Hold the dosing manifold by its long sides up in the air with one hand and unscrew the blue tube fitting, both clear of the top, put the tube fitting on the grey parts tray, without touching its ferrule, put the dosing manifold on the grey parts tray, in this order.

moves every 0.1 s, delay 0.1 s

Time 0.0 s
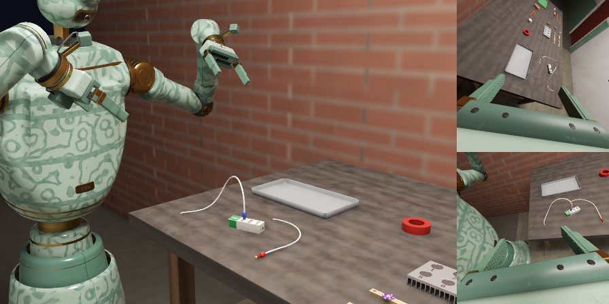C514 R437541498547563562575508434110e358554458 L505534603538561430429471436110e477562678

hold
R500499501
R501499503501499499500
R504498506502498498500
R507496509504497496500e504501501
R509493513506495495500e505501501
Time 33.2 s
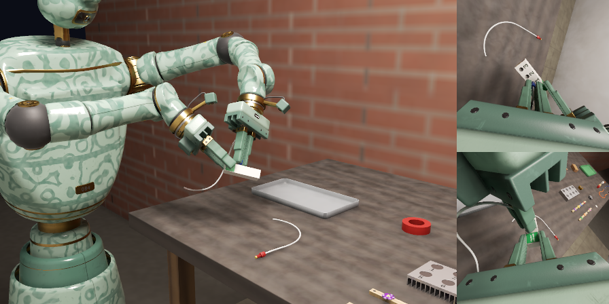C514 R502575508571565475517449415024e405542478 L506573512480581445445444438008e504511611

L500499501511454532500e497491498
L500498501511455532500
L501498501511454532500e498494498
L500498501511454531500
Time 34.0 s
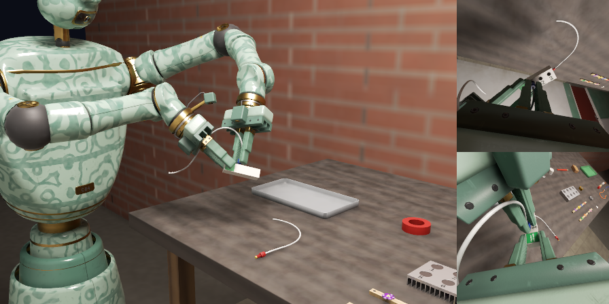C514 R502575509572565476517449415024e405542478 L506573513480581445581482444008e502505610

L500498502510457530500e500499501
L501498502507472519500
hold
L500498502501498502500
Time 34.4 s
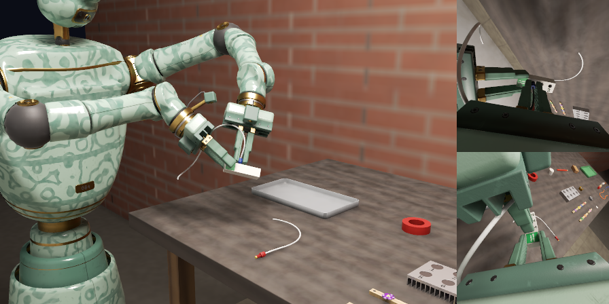C514 R502574509572565476517450415024e404541478 L507572513480581444597526503008e501504609

hold
L500498502
L499499500500500500500
hold
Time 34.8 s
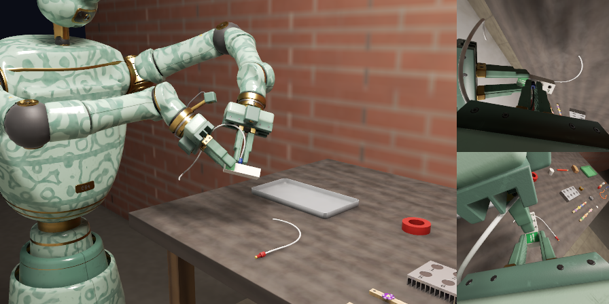C514 R502574509572565476517450415024e404541478 L507572513480581445595529508008e501504609

L500499501
hold
L499499500500500500500
L499499500
hold
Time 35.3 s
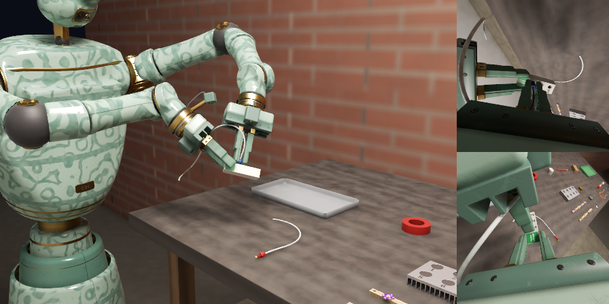C514 R502574508572565475517450415024e404541478 L507573512480581445595529508008e501504609

hold
hold
L499499500
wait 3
L500498503495520486510
Re500500500 L501498504491538473508e505511508
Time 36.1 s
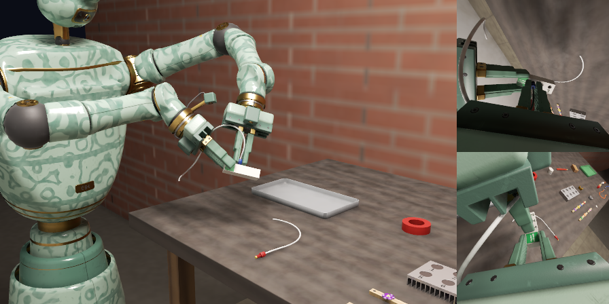C514 R501575508572565475517450415024e404541478 L506573512480581445595529508008e501505609

L501498503489546468500e505512507
L500499501489545468500
L499499500489545468500
L498499500489546468500e503510504
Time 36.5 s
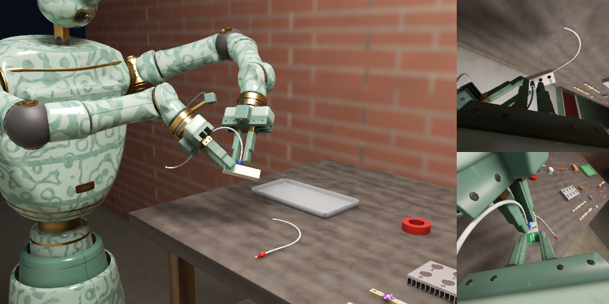C514 R502575508572565475517450415024e404542478 L507572513480581445585487450016e503509611

L499500500489545468500
L500501500489546468500
L499500500489546468500
L499500500489546468500e502508501
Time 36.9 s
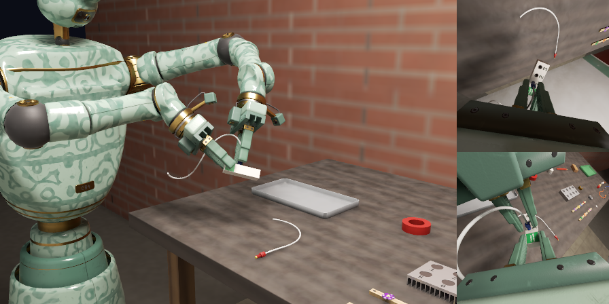C514 R502575508572565475517449415024e404541478 L507573513480581445522449417016e504512612

L499500500489546468500
L500500500488546467500
L499500500488546468500
L499500500489546468500
